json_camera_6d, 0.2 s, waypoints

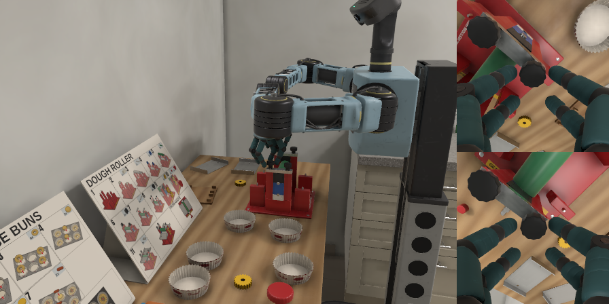R 175 -26 1424, 2 95 32, -90 16 -42, 30, tips 18 -23 131, 19 23 131, -19 22 131, -19 -22 131. L 128 28 1267, 3 95 32, -89 16 -42, 31, tips 19 23 131, 19 -24 131, -19 -22 131, -19 22 131. Base. Camera 612, -2 -95 -32
{"right": {"position": [0.175, -0.026, 1.424], "rotation": [0.445, 0.274, -0.853, -0.895, 0.160, -0.416], "gripper": 0.030, "thumb": [0.018, -0.023, 0.131], "index": [0.019, 0.023, 0.131], "middle": [-0.019, 0.022, 0.131], "ring": [-0.019, -0.022, 0.131]}, "left": {"position": [0.128, 0.028, 1.267], "rotation": [0.449, 0.271, -0.851, -0.893, 0.165, -0.419], "gripper": 0.031, "thumb": [0.019, 0.023, 0.131], "index": [0.019, -0.024, 0.131], "middle": [-0.019, -0.022, 0.131], "ring": [-0.019, 0.022, 0.131]}, "base": [0.000, 0.000, 0.000]}

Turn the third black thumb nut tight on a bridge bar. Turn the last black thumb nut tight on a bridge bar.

{"right": {"position": [0.166, -0.023, 1.417], "rotation": [0.902, 0.117, -0.416, -0.432, 0.296, -0.852], "gripper": 0.030, "thumb": [0.018, -0.023, 0.131], "index": [0.019, 0.023, 0.131], "middle": [-0.019, 0.023, 0.131], "ring": [-0.019, -0.022, 0.131]}, "left": {"position": [0.120, 0.032, 1.259], "rotation": [0.900, 0.116, -0.420, -0.435, 0.291, -0.852], "gripper": 0.030, "thumb": [0.019, 0.023, 0.131], "index": [0.019, -0.023, 0.131], "middle": [-0.019, -0.022, 0.131], "ring": [-0.019, 0.023, 0.131]}, "base": [0.000, 0.000, 0.000]}
